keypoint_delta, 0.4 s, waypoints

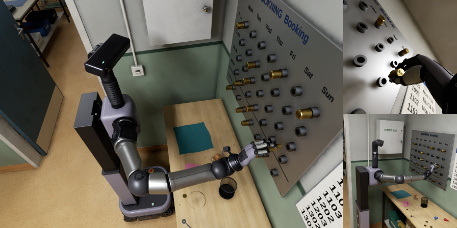R 298 646 397, 99 0 11, 0 -100 0, 20, tips 14 24 107, 19 57 106, 2 56 105, -8 34 56. Base. Camera 1994, -6 75 66, 100 7 0

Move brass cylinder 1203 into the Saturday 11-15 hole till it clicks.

R489440562498490503500520504t501535486i498483494m502484492r500499500
